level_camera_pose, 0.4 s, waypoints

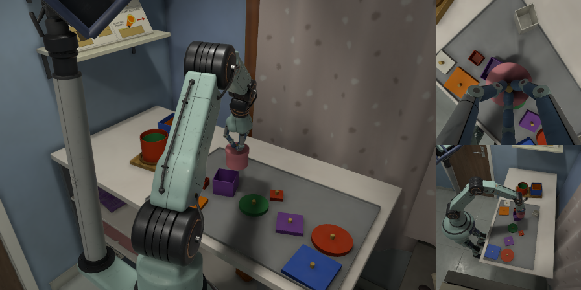R 61 656 1116, -5 97 22, 96 10 -25, 8, tips 0 -11 146, 11 7 146, -10 6 145. Base. Camera 862, -1 51 86, 100 2 0
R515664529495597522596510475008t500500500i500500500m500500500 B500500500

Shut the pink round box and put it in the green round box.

R515664529495597522596511475000t500513493i484489489m514494492 B500509500
